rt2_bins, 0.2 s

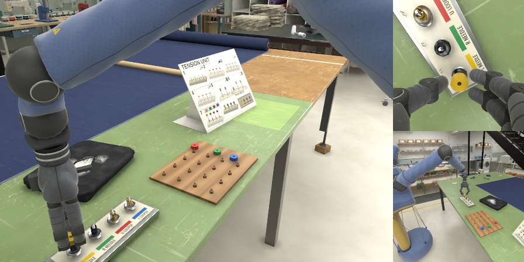R 791 -380 938, -1 0 -100, -71 70 1, 30, tips 0 -27 176, 15 25 178, -15 26 178. Base. Camera 358 16 1422, 31 -85 -43, -94 -35 0

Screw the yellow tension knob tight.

0 128 129 128 128 126 204 205 128 128 128 128 128 128 128 128 128 128 128 128
